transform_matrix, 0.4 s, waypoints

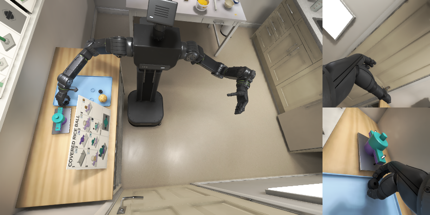R 239 -628 26, 0 0 -100, 82 -58 0, 33, tips 13 16 105, 20 63 106, 5 60 105, -8 34 55, -18 33 50. L 449 368 523, 48 -88 -2, -86 -47 20, 81, tips 13 10 103, 18 -89 104, 3 -89 105, -11 -90 102, -24 -88 86. Base. Camera 730 -113 1161, -37 16 -92, 5 99 15
right matrix: 0.575 0.818 -0.001 0.239 0.818 -0.575 -0.003 -0.628 -0.003 0.001 -1.000 0.026; gripper: 0.033; thumb: 0.013 0.016 0.105; index: 0.020 0.063 0.106; middle: 0.005 0.060 0.105; ring: -0.008 0.034 0.055; little: -0.018 0.033 0.050
left matrix: 0.183 -0.860 0.476 0.449 0.072 -0.471 -0.879 0.368 0.980 0.195 -0.024 0.523; gripper: 0.081; thumb: 0.013 0.010 0.103; index: 0.018 -0.089 0.104; middle: 0.003 -0.089 0.105; ring: -0.011 -0.090 0.102; little: -0.024 -0.088 0.086
base: 0.000 0.000 0.000

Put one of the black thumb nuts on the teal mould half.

right gripper: 0.022; thumb: 0.013 0.024 0.105; index: 0.019 0.064 0.106; middle: 0.005 0.052 0.105; ring: -0.008 0.034 0.056
left matrix: 0.182 -0.861 0.476 0.448 0.072 -0.471 -0.879 0.368 0.981 0.194 -0.024 0.523
